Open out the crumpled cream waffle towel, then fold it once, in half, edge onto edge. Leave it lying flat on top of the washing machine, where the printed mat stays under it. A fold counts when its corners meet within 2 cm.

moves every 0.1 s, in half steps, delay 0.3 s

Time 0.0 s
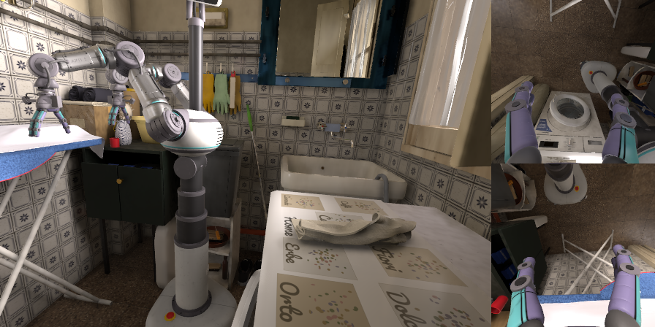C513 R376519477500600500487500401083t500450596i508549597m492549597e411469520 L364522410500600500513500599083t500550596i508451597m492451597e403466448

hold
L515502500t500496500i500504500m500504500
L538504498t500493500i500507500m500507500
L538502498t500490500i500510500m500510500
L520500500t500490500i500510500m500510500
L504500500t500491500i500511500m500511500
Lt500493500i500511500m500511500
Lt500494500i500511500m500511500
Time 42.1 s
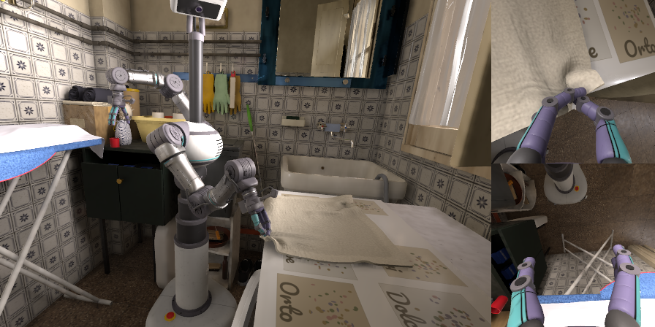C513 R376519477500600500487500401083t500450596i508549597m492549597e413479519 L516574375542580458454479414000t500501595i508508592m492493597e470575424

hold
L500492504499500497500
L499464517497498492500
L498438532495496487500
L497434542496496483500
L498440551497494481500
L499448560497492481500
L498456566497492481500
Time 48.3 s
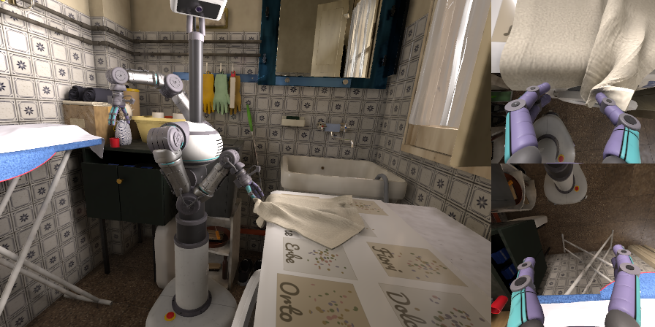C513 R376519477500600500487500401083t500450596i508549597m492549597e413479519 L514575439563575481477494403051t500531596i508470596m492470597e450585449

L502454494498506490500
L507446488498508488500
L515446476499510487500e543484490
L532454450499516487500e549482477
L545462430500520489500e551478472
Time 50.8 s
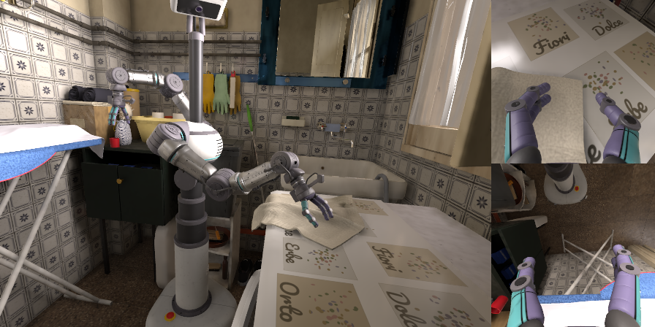C513 R376519477500600500487500401083t500450596i508549597m492549597e413479519 L550567381550574455430505429051t500531596i508470596m492470597e484559424

L502526501517494507500
L500518500
L500514500
L500514500
L500510500
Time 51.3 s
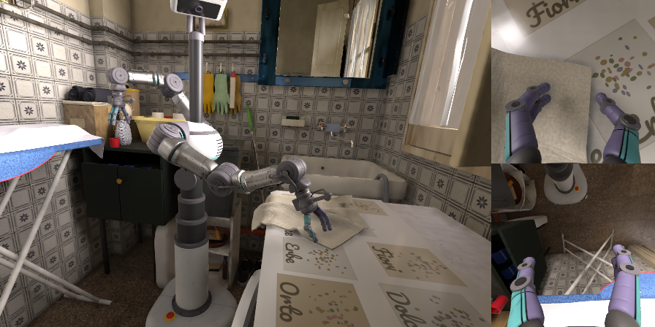C513 R376519477500600500487500401083t500450596i508549597m492549597e413479519 L551574381546585472433512427051t500531596i508470596m492470597e486554420

hold
hold
L502506501502500501500t500495501i500504501m500503500
L503506503t500494500i500505500m500505500
L505506504i500505500
L507506505t500494500i500505500m500505500
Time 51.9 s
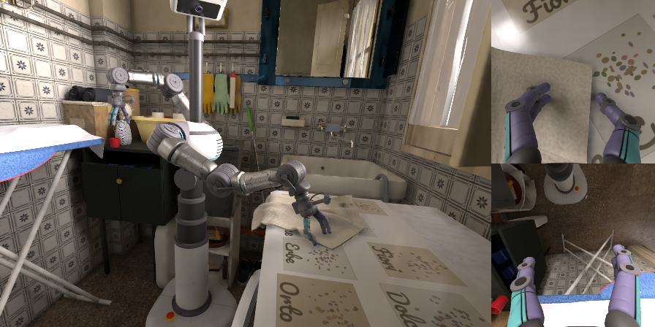C513 R376519478500600500487500401083t500450596i508549597m492549597e413479519 L551576381545585472433512427050t500531596i508470597m492470597e485555420

L506504507i500505500m500505500
L506504507i500505500m500505500
Lt500495500i500505500m500505500
L505504504t500495500i500505500m500505500
L506504507t500495500i500505500m500505500
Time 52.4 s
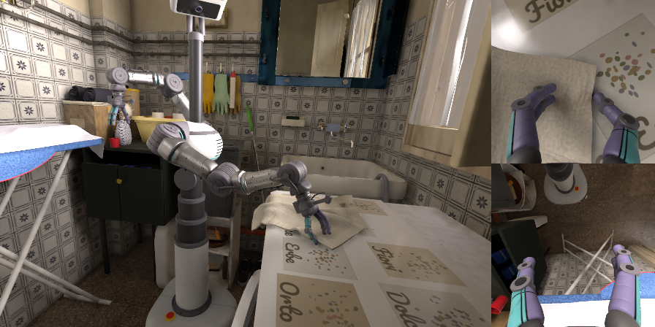C513 R376519477500600500487500401083t500450596i508549597m492549597e413479519 L552576382545585472433512427040t500529596i508478597m492477597e486554420

Lt500495500i500505500m500505500
L505504504t500495500i500505500m500505500
L505504504t500495500i500505500
L505504504t500495500i500505500m500504500
L505504504t500495500i500505500m500504500
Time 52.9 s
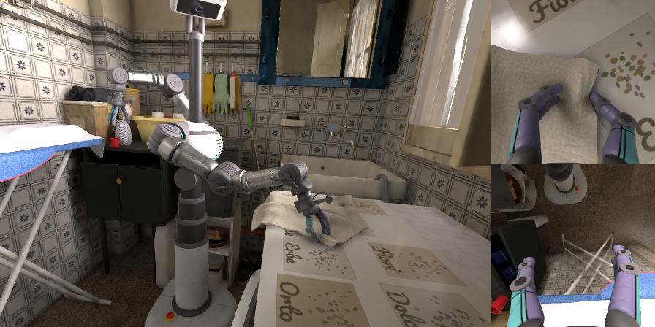C513 R376519477500600500487500401083t500450596i508549597m492549597e413479519 L553576383546585472433512427029t500524596i508485597m492482596e486553421

L504504506t500496500i500505500m500504501
Lt500496500i500505500
L503504503t500496500i500505500m500503501
L505504504t500496501i500505500m500504501
L504504506t500496501i500506500
